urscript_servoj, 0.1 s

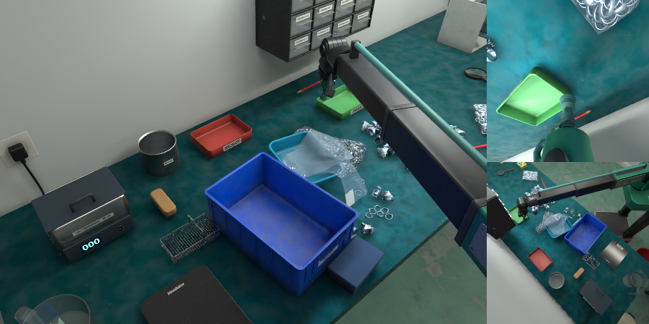R joints -18 87 264 264 -1 -76 3, 1038 328 82, 18 5 -98, -27 96 0, 40. Torso joints 579. Camera -62 425 798, 73 12 -68, 13 -99 -4
servoj([-0.3224, 1.5141, 0.264, 0.264, -0.0092, -1.3316, 0.0549])
rq_move(0)
set_torso([0.579])

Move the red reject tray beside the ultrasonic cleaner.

servoj([-0.3574, 1.5185, 0.252, 0.252, -0.0052, -1.2566, -0.0431])
